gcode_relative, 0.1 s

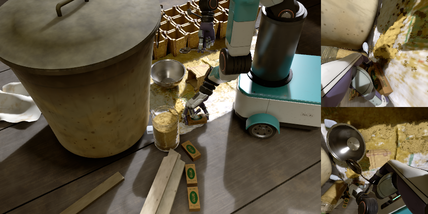R 318 -106 226, 3 95 -30, -10 -30 -95, 0, tips 15 41 121, 24 53 121, 6 55 122, -8 29 64, -17 31 56. L 297 162 26, -21 42 -88, -92 -40 3, 87, tips 15 8 122, 24 -93 122, 6 -95 124, -8 -29 67, -17 -31 59. Camera 183 1193 1204, 18 -67 -72, -98 -22 -4

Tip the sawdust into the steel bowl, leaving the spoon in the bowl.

T1 G91 G1 X-1.1 Y-0.4 Z0.0
T2 G91 G1 X-1.1 Y0.4 Z-1.7 A0.0 B0.1 C-1.4 S72.3
